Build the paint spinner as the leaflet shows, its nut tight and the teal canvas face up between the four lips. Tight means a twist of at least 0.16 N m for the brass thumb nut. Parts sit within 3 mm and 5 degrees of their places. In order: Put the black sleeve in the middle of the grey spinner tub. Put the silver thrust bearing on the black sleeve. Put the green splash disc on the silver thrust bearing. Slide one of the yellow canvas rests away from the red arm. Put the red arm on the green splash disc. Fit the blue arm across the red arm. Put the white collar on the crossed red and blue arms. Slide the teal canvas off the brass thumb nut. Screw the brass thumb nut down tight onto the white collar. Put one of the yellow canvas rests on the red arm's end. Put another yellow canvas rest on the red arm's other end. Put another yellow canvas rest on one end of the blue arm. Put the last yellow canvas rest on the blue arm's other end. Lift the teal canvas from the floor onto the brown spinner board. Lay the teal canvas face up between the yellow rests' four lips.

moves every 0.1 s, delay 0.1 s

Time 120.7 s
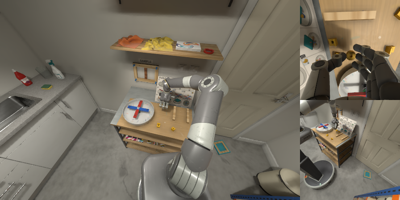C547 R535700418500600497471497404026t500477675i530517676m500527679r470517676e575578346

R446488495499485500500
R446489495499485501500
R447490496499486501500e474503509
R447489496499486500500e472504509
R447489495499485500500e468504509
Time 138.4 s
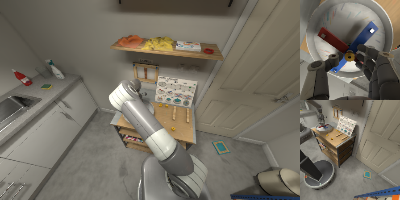C547 R470697411500600500547500412040t500467676i530530678m500531678r470530678e475576327

R501500500500446500500
R500499500500446500500
R500499500500447500500
R500500501500447500500
R500500500500447500500
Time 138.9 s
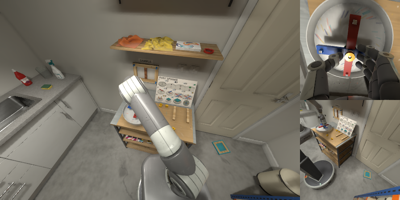C547 R470697411500600500600500494040t500467676i530530678m500531678r470530678e484570332

R500500501500446500500
R500499500499446500500
R500500500499447500500
R500500500500447500500
R500500500500447501500
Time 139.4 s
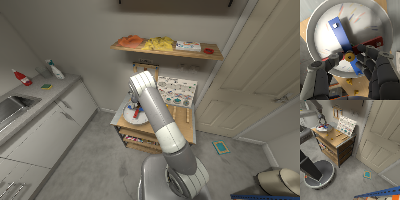C547 R470697411501600500556500583040t500467676i530530678m500531678r470530678e494568337

R500499500499447500500
R500500500499447500500
R500500500500446500500
R500500500500446500500
R500500499500447500500
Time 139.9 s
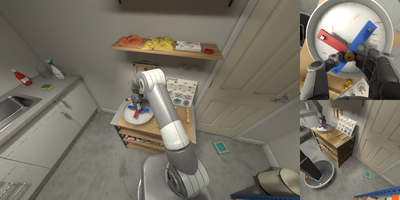C547 R470697411500600500457500590040t500467676i530530678m500531678r470530678e504567341

R500500499499447500500
R500500500499447500500
R500500500500447500500
R500500499500447500500
R500500499500446500500
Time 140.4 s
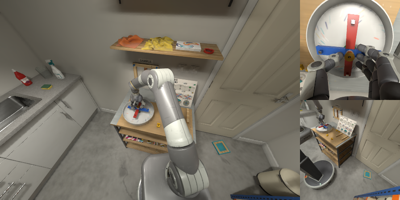C547 R470697411500600500400500509040t500467676i530530678m500531678r470530678e513568345

R500500500499446500500
R501500500499447500500
R501500500500447500500
R500500499500448500500
R500500499500449501500
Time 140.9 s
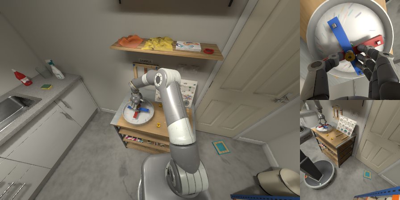C547 R470697411501600500442500419040t500467676i530530678m500531678r470530678e521571349

R501500500500448501500
R501500500500452500500
R500500500500464500500
R499500500500477500500
R500500500500490500500
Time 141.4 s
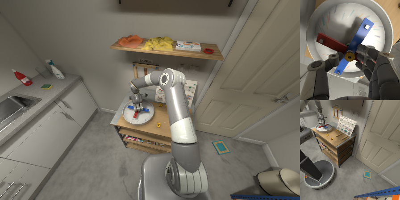C547 R470697411500600500527500404040t500467676i530530678m500531678r470530678e527573351

hold
R500500500500500500500
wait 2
Rt500505500i500495500m500495500r500495500
Rt500511500i500489500m500489500r500488500
Rt500511500
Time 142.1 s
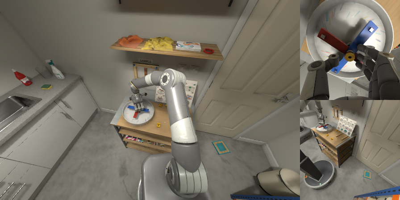C547 R470697411500600500536500407038t500468676i530529678m500530678r470530678e528574352

Rt500502500i500499500m500500501r500499500
Rt500504498i500501499m500500499r500502499
Rt500507497i500500499m500497498r500501499
R501500499500503500500t500508497m500496498r500498499
R501500499500511500500t500509497i500497499m500495498r500496499
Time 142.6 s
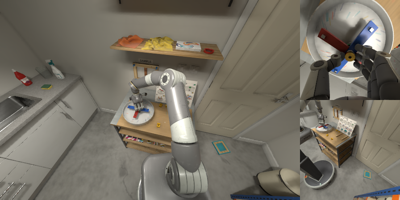C547 R470697411500600500536500407028t500474676i530522677m500525678r470523677e528574352

R500499499500522500500m500495499
R500499499500537500500i500498500
R500500499500548500500
R500500499500552500500
R500499499500553500500i500499500m500494499
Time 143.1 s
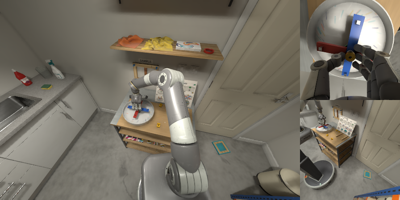C547 R470697411500600500483500401026t500475675i530519677m500525678r470519676e524572350

R499499499500553500500
R499500498500554500500t500508498m500493498
R499500499500554500500
R498499499500554500500
R498499499500555500500r500499500
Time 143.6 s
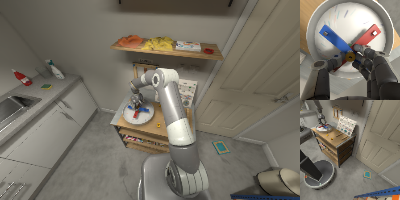C547 R470697411500600500407500462026t500475675i530519677m500525678r470519676e517569347

R498500500500555500500
R498500500500554500500t500509497
R498500500500554500500
R498500501500554500500
R499499501501554500500
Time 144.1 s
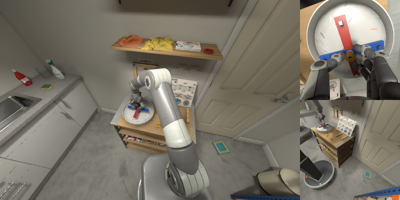C547 R470698411500600499421500561026t500475676i530519677m500525678r470518676e508567344

R499499501501555500500
R499500501500555500500
R499500502500554500500
R500499502501554500500
R500499501501554500500
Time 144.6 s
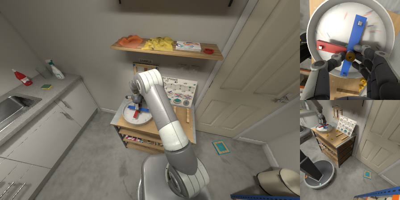C547 R470698411500600499512501599026t500475675i530519677m500525678r470518676e499567339

R500500502500555500500
R501500502500555500500i500499500m500493498
R501500501500554499500
R501500501500554499500
R501500501501554500500
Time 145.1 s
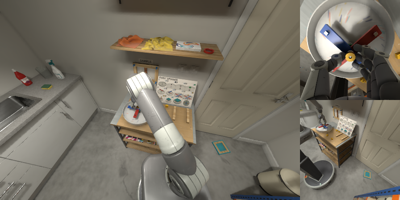C547 R470698411500600499591500540026t500475675i530518677m500525678r470518676e489569335

R502500500501554500500
R502500500500554499500m500492498
R502500500500554499500
R502500499500553500500
R502500499500553500500
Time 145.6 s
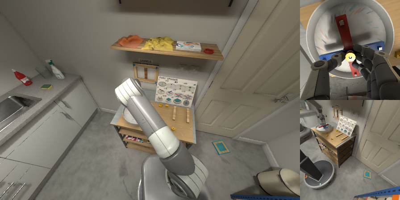C547 R470698411500600500581500441026t500475675i530518677m500525678r470518676e479573329

R501500499500550500500
R501500499500538500500
R501500498500524500500
R501500498500511499500
R501500499500503499500
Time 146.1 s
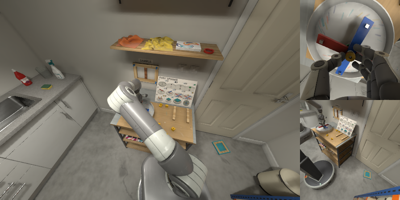C547 R470698411500600500515500401026t500475675i530518677m500525678r470518676e471579325

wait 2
Rt500506498m500495499
Rt500502500m500498500
Rt500499500i500501500m500501500r500501500
Rt500498500i500503500m500502500r500503500
Rt500497499i500504500m500504499r500504500
R500500499t500496499i500506500m500505499r500506500
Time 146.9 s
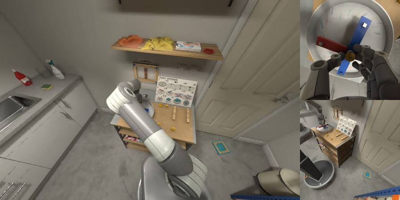C547 R470698411500600500512500401029t500473676i530518677m500526678r470519676e471579325

Rt500494500i500509501m500504500r500508501
Ri500508501r500508501
Rt500497500i500506501r500506501
Rt500499500
R500500500500498500500r500502501
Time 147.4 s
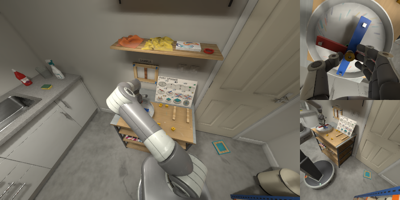C547 R470698411500600500512500401040t500468676i530528677m500531678r470529677e471579325

R500500500500490500500
R500500500500479500500
R501499500500465500500
R501499499499453500500
R501500499499448500500i500501500
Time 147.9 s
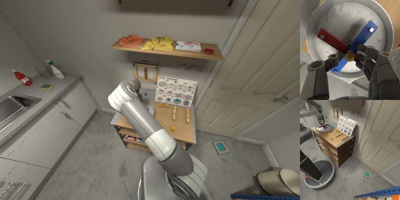C547 R470698410501600500543500410040t500467676i530530678m500531678r470531678e474576326

R500500500500447501500
R500500500500447501500
R501499499500446500500
R501499499500446500500
R501500500500447500500
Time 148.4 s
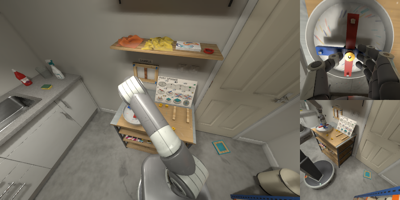C547 R470698410500600500600500490040t500467676i530530678m500531678r470531678e484570331

R501500501500447500500
R501500500499446500500
R502500500499447500500
R502500501500447500500
R501499502500447501500
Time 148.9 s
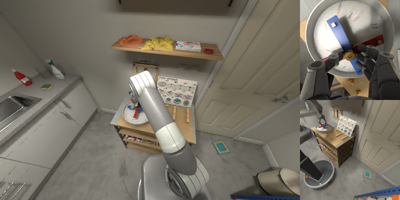C547 R471698410501600500559500581040t500467676i530530678m500531678r470531678e494567336

R500499502499447500500
R501500502499447500500
R500501502500447500500
R499500503500447500500
R499499502500447500500
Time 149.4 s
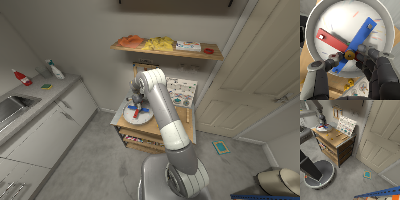C547 R471698411500600500461500592040t500467676i530530678m500531678r470531678e504567341

R499500502500446500500
R498500501499446500500
R497500501499447500500
R497500500500447500500
R497500500500447500500
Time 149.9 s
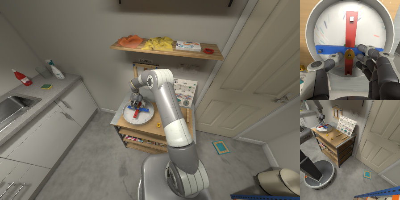C547 R470698412500600500401501513040t500467676i530530678m500531678r470531678e513569346

R497500499500446500500
R497500499500447500500
R497500498499447500500
R497500497499446500500
R498500496500447501500
